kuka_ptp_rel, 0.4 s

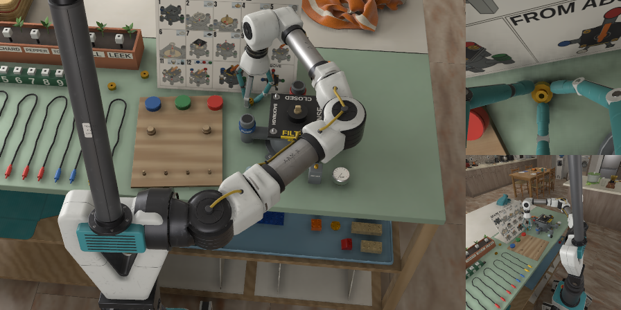R joints 112 55 -96 83 -81 90 -17, 637 -280 14, -1 8 -100, -71 -70 -5, 22, tips 0 -19 199, 14 8 200, -14 8 200. Torso joints 173. Base. Camera -538 -305 1411, 57 4 -82, 4 -100 -2

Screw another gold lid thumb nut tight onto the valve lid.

PTP_REL {A1 0.56, A2 -0.12, A3 0.24, A4 -0.21, A5 0.23, A6 0.74, A7 -0.01}
GRIP(4.1)
SET_thumb({thumb_x 0.0, thumb_y 13.0, thumb_z -4.3})
SET_index({index_x -13.3, index_y -7.8, index_z -6.0})
SET_middle({middle_x 15.1, middle_y -8.6, middle_z -6.8})
